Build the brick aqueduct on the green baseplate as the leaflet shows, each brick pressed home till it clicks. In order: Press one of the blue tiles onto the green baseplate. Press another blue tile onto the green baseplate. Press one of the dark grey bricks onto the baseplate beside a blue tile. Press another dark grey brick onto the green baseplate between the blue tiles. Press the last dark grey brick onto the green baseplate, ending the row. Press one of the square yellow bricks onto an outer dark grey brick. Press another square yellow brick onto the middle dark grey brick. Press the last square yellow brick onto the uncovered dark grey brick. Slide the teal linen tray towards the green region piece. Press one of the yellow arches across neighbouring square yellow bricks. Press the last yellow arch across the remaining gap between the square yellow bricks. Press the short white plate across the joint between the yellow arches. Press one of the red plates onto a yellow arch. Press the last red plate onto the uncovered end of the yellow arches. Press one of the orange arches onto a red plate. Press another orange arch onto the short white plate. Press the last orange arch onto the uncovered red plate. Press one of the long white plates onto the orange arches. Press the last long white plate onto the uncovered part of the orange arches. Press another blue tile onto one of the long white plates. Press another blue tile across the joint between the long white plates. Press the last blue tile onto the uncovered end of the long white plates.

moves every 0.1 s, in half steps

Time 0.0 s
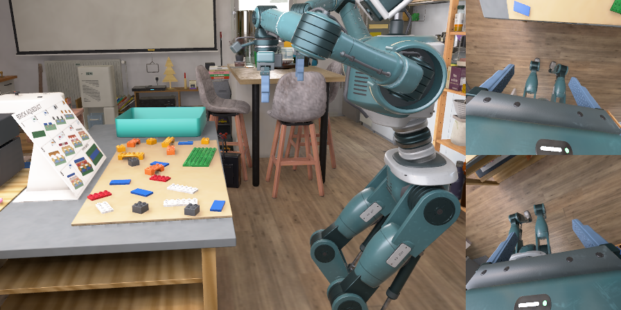C517 R554546625500600501509499600110e604479680 L520551549501600500509500600110e541507478

hold
B504499504
B513498513
B526496526
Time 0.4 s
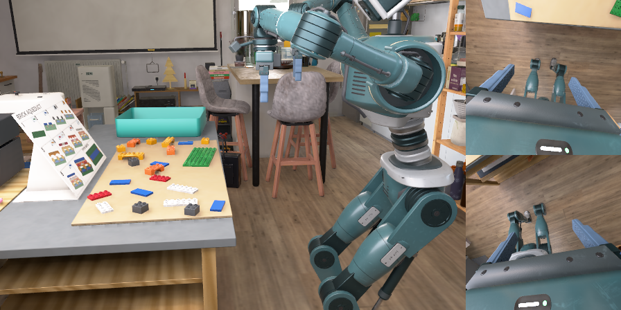C517 R548545623499600501506499600110e595479680 L517551547500600500506500600110e539507476

B539494539
B550493550
B558492558
B563492563
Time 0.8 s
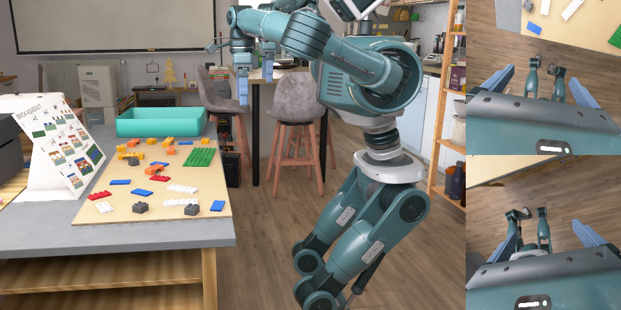C517 R521546617499600501492499600110e566479680 L501551536500600500492500600110e534507471

B565492565
B564493564
B560493560
B553493553
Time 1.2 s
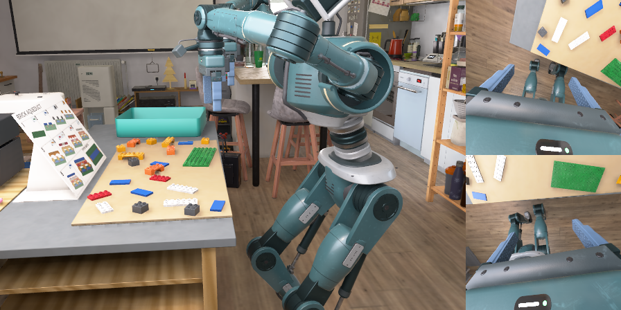C517 R487546602500600501474499597110e519479672 L482551519501600500474500597110e527507460

B544494544
B532495533
B519497520
hold
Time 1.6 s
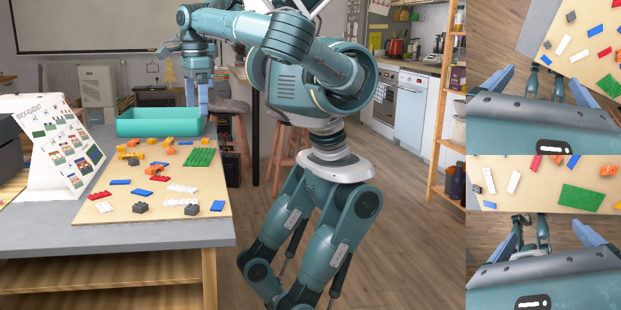C517 R473546593500600501466499594110e495479664 L474551510501600500466500594110e524507455

hold
hold
hold
hold
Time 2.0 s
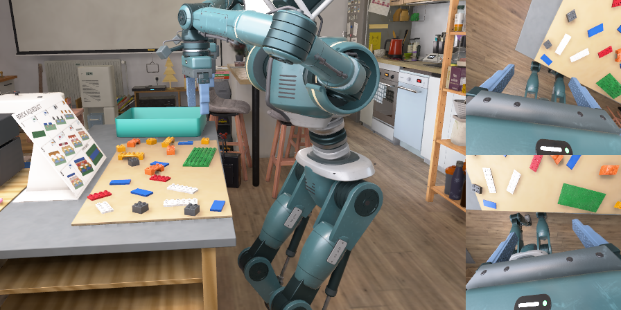C517 R474546593499600501466499594110e495479664 L475551511501600500466500594110e524507455

hold
hold
R488506507500506500460 L505500486
R474516515499512498460 L510500470
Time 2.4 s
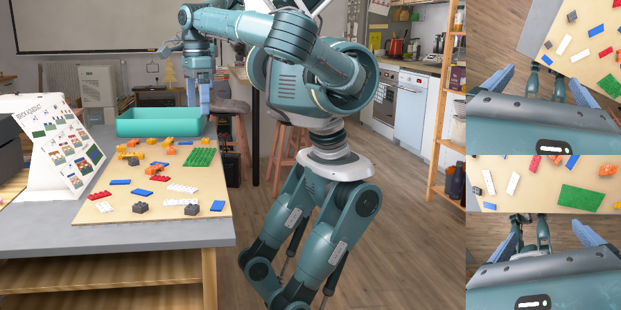C517 R472547594499600500468499595104e495479664 L476551509501600500466500594110e525507454

R460540523499518498460 L519500451501500502500
R447564529500524500460 L523500438
R442580533500528500460 L526500428
R441586534500530500462 L528502427
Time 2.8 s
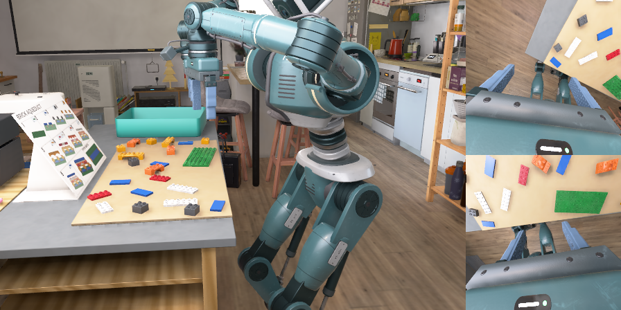C517 R461560601500600500486500599068e490484667 L480551495500600501466499594110e534510447

R442588536500530500500 L529500426e560514470
R444590535501530502500 L528500424e556514475
R442588533501530502500 L528500427e556514478
R442590533501530502500 L526500431
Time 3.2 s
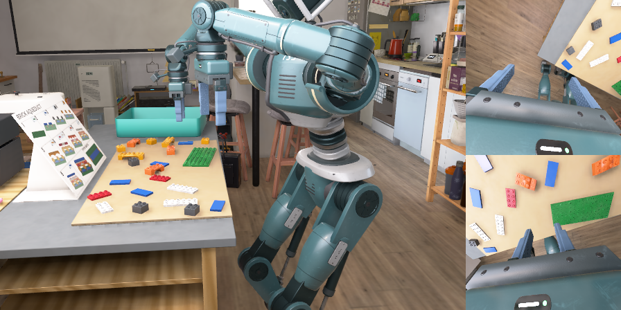C517 R449579608500600500507500600044e483490666 L486551480500600501466499594110e547514441

R442590533498530501500 L519500446
R442590533498530501500 L514500462
R442590533500530500500 L507500480
R444588532501530502500
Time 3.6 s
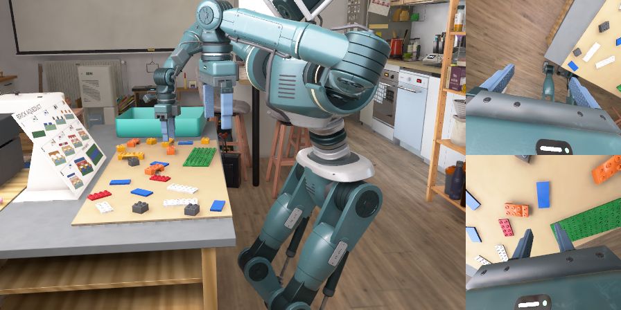C517 R437598615501600500529500596044e475498664 L489551473500600501466499594110e553516439

R450578530501526502500
R458564524500522500500
R468548517498516501500
R478534511498510501500
